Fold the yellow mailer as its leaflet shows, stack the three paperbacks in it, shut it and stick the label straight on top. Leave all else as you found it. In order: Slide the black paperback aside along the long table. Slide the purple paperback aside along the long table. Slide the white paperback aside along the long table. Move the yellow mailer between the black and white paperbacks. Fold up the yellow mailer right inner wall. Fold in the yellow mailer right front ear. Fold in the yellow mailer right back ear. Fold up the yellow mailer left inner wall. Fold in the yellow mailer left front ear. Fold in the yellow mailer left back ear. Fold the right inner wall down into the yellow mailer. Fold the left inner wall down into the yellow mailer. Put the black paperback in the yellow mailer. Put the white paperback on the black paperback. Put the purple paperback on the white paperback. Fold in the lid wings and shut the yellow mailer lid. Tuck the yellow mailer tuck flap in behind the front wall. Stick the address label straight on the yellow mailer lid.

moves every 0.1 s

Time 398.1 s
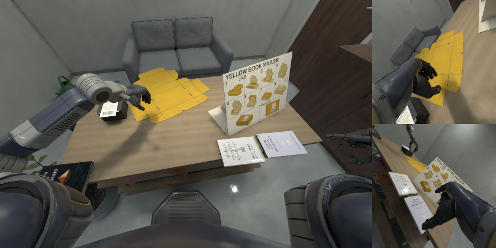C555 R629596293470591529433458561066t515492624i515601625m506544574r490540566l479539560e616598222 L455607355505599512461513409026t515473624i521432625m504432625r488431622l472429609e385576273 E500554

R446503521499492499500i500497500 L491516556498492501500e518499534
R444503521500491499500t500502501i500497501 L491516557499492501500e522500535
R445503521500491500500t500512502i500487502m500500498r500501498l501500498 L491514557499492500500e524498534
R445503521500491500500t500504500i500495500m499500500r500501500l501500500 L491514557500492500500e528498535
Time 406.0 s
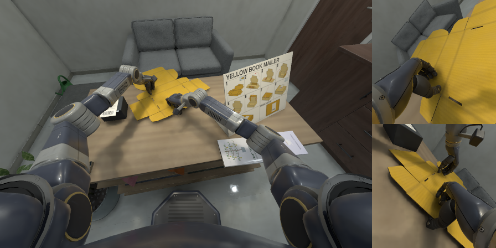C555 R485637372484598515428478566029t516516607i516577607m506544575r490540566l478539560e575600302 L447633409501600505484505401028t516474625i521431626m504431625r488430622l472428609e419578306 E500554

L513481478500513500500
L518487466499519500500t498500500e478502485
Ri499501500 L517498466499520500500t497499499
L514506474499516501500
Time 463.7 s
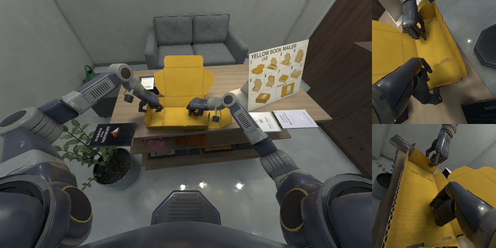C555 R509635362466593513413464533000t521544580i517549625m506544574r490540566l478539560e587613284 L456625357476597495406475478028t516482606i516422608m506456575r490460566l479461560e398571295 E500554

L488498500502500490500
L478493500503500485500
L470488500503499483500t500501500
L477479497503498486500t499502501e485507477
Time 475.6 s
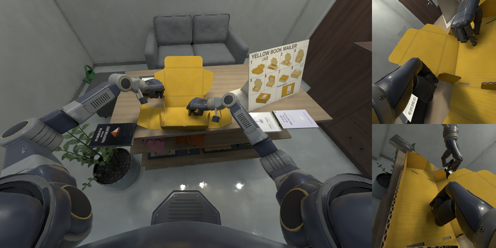C555 R509635361466593513413464533000t521544580i517550625m506544574r490540566l478539560e587613284 L467618381505596528419520445000t521456580i517454624m506457574r490459566l478461560e396577290 E500554

Ri498512502 L484503506497508515500i500500501
Ri498512502 L485516492499504507500i500498501
Ri498512502 L490520487
Ri498512502 L500516488
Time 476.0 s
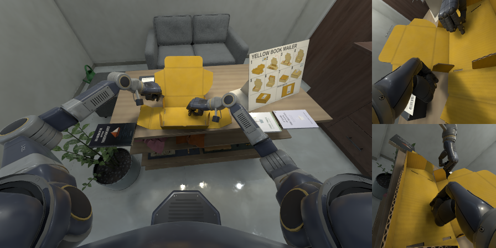C555 R509635362466593513413464533000t521544580i517550625m506544574r490540566l478539560e587613284 L462623379496597526414510449000t521456580i517452625m506457574r490459566l478461560e397576292 E500554

Ri498512502 L514510492e501499502
L523505497
Ri498512502 L523505498
Ri498512502 L516507497
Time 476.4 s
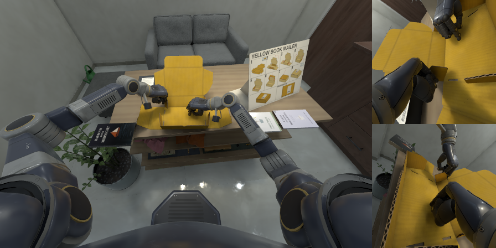C555 R509635361466593513413464533000t521544580i517550625m506544574r490540566l478539560e587613284 L471626376496597526415510449000t521456580i517452625m506457574r490459566l478461560e398575294 E500554

Ri498512502 L507508490
Ri498512502 L502508484
Ri498512502 L499509482
Ri498512502 L498511483e492500491
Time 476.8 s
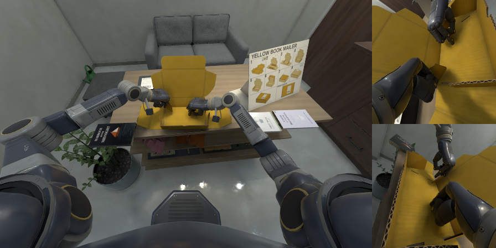C555 R509635362466593513413464533000t521544580i517551625m506544574r490540566l478539560e587613284 L473628370497596527415511449000t521456580i517452625m506456574r490459566l478461560e396576291 E500554

L498513485e494502492
R497511500 L497514488e495505492
R497494501 L497515492
R497474501 L498516496
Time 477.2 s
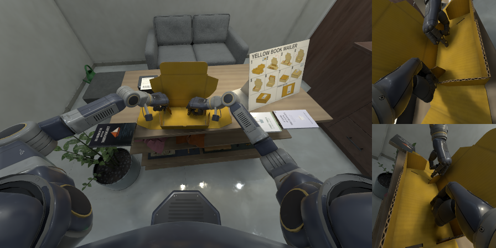C555 R509633361468594512412465533000t521544580i516556627m506544574r490540566l478539560e587613284 L473629366498596528415513449000t521456580i517452625m507456573r490459566l478461560e394577287 E500554

R499455501i500501500e509482515 L498516497m499500501
R505449498i501493498e512479515
R516454497i501492498e514482509
R525462496e515486502 Lm499501502
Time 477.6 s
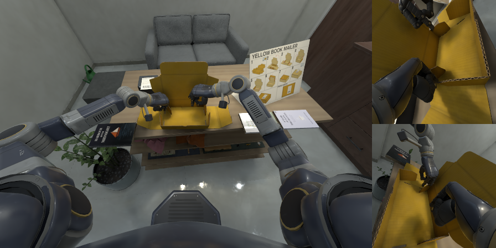C555 R514612360468594513412466533000t521544580i517548624m506544574r490540566l478539560e592605290 L473629366499596529415514449000t521456580i517452625m506456573r490459566l478461560e394578287 E500554

R527472495e514490498
R523482496e512493497
R513492498
hold
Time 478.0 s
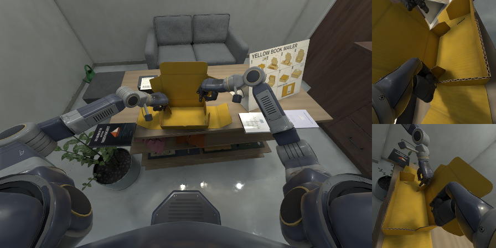C555 R522605359468594513412466533000t521544580i517548625m506544574r490540566l478539560e597602289 L473629366499596529415514449000t521456580i517452625m506456574r490459566l478461560e394578287 E500554

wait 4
R501501501 Lm500501501
hold
hold
hold
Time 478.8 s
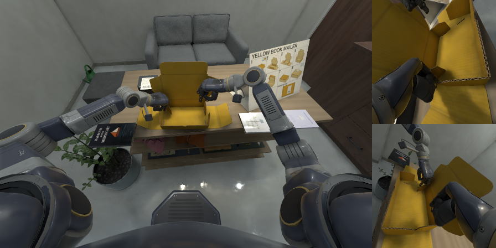C555 R522605359468594512412466533000t521544580i517548625m506544574r490540566l478539560e597602289 L473629366499596529415514449000t521456580i517452625m506457574r490459566l478461560e394578287 E500554

Rt500500503i500504501m500500501
Rt499497520i499519504m499501514
Rt497478539i501538504m499511534
Rt495455538i504547500m499542546l501500500
